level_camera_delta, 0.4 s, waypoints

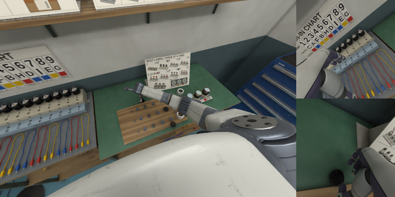R -52 705 500, 2 99 -15, 16 14 98, 30, tips 16 15 107, 16 78 108, 6 43 74, -10 40 66, -21 39 59. L -571 346 89, 0 100 0, 37 0 -93, 96, tips 15 12 123, 21 -106 124, 4 -106 125, -13 -107 122, -28 -104 102. Base. Head -22 55. Camera 746, 0 82 57, 100 0 0

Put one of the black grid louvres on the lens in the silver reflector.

R501539493498519497499t500500500i500500500m500500500r500500500l500500500 L500500500 B500500500 E500500
